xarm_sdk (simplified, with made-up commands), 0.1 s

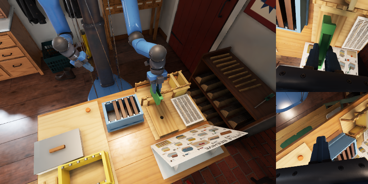R 331 -111 245, 13 48 -87, 22 84 50, 0. L 642 201 277, 26 0 -97, 1 100 0, 19. Base. Camera 1011 -79 921, -51 23 -83, 36 93 4
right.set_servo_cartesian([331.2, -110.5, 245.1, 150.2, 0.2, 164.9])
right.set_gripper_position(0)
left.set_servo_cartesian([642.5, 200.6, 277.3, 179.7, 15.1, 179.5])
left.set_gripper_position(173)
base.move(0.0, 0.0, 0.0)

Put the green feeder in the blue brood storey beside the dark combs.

right.set_servo_cartesian([331.2, -110.4, 245.1, 150.2, 0.2, 164.9])
right.set_gripper_position(2)
left.set_servo_cartesian([637.2, 145.8, 273.9, 179.7, 15.1, 178.9])
left.set_gripper_position(0)
base.move(0.0, 0.1, 0.0)
